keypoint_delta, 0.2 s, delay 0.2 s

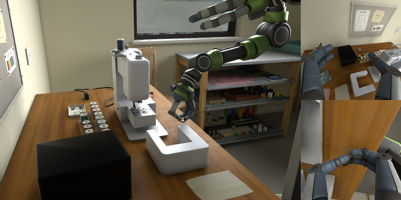R 122 407 900, -5 100 -1, 80 5 60, 3, tips 0 -11 129, 12 6 129, -12 11 131. L 108 13 562, -94 34 -3, -3 0 100, 86, tips 0 52 146, 12 -51 146, -12 -51 146. Base. Camera 433, 0 34 94, 100 0 0

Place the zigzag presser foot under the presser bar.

R511486506490497485466498492t500502499i500501500m500495498 L500500500500500496500500505t500500500i500500500m500500500 B500500500
